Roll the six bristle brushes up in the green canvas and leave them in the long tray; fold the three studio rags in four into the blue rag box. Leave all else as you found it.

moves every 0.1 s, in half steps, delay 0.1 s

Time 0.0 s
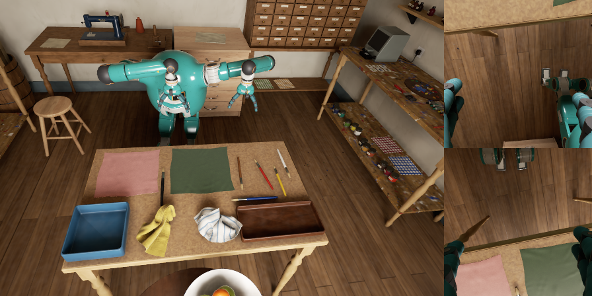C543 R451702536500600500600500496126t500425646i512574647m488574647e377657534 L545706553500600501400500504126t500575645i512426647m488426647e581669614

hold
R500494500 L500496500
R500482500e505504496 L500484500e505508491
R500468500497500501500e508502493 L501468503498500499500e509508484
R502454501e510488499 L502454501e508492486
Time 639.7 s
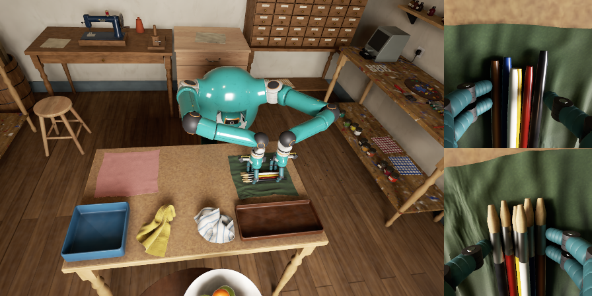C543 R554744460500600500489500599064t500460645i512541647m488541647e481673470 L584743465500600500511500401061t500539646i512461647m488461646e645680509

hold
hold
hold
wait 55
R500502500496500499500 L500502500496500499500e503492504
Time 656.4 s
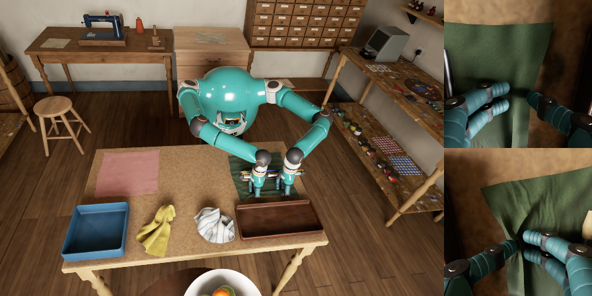C543 R553746435500600500489500599006t500490641i512513644m488514644e488678471 L587745440500600500511500401018t500517644i512483645m488483645e634683499

R498504502t500503500i500496500 L501504504t500492498i500507499m500507499
R498504502t500503499i500496499m500496499 Lt500495499i500506499m500506499
R498504502t500504499i500496499m500496499 L500504502t500496499i500505499m500505499
R500504502i500496500m500496500 Lt500496499i500505499m500504499
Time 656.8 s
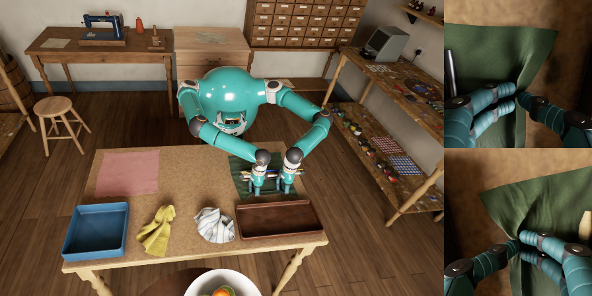C543 R553746436500600500489500599000t500493641i512510643m488510643e488678471 L587745441500600500511500401001t500508641i512490644m488490644e635683499

R500502502 L500502502m500504500
R500502502t500502500i500497500m500497500 L502502502t500497500i500503500
R500504502t500503500i500497500m500496500 L502502502i500503500m500503500
R498504502i500497499 L502502502t500497500i500503500
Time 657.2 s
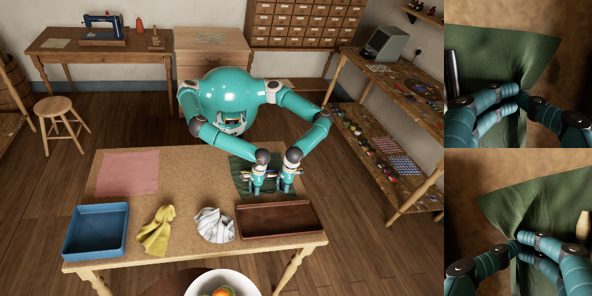C543 R553746437500600500489500599000t500495641i512507644m488507644e487678471 L587745442500600500511500401000t500505641i512493643m488493644e635683500

R497504504t500504499i500496499m500496499 L502502502t500496499i500504499m500504499
Ri500496499m500496499 L500504502i500504499
Rt500505498 Lt500495498m500504499
Ri500496499 L502504502i500504499m500504499
Rm500496499
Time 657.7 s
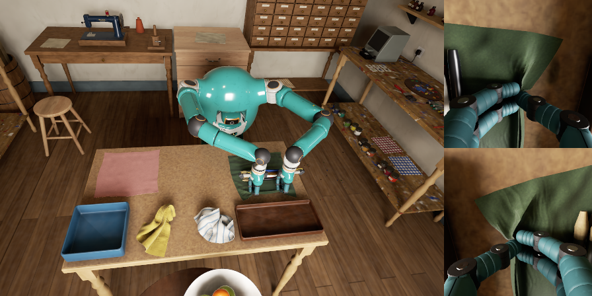C543 R553746437500600500489500599000t500495642i512506644m488505644e487678471 L587745442500600500511500401000t500505642i512494644m488494644e635683500

Li500505499
Rt500506498i500495499
Lt500494498m500504499
hold
Rt500509496i500493497m500494497 L502504500t500492497i500506498m500506498
R500502502t500510495i500492497m500492497 L502500502t500490496i500508497m500508497
R499496504t500511495 L499494504t500489495m500508496
R499490504i500491496 L499488504i500509496m500508496
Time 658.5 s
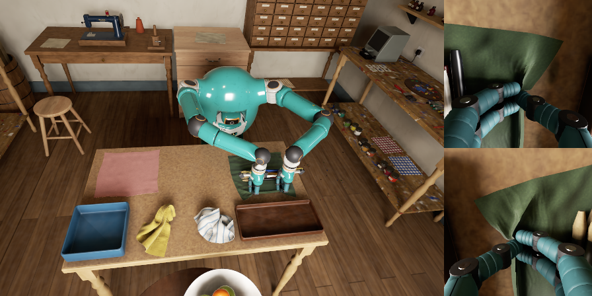C543 R553746437500600500489500599000t500497642i512506645m488504644e487678471 L587745443500600500511500401000t500503642i512496644m488496644e635683500

R499484504i500492497m500494497 L499484504t500492496i500507497m500507497
R499482506t500507497m500493497 L499482504
R499480508 L497482504e503484504
R499482508 L497482506i500508497
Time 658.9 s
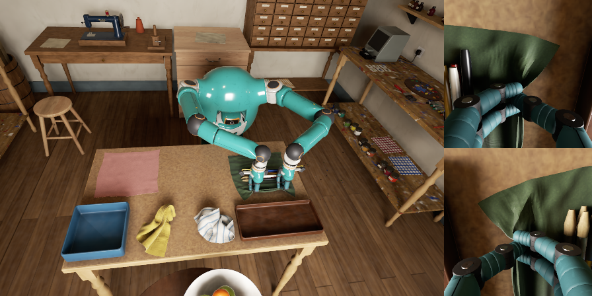C543 R553742439500600500489500599000t500500641i512503644m488503644e486676471 L587741443500600500511500401000t500500641i512497644m488498644e636681500

R499482510t500508496i500492496 L499482510
R498480512m500492496 L498480512
R498480514 L498480514m500507497
R498480516 L498480516t500492496
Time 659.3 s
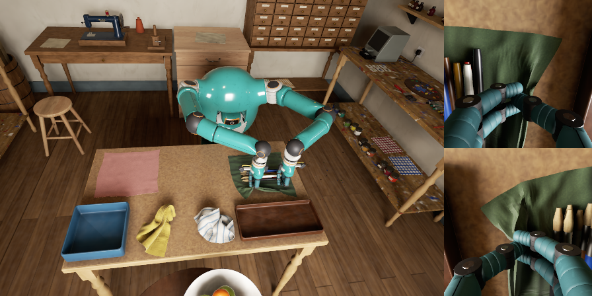C543 R553738441500600500489500599000t500501641i512503644m488503644e484673471 L587737446500600500511500401000t500501641i512497644m488498644e637678501

R498480518 L498480518
R498484518 L498482518i500508496
R498486518 L498486518t500494497i500506497m500505497
R498486518 L498488518t500501500i500501500m500501500
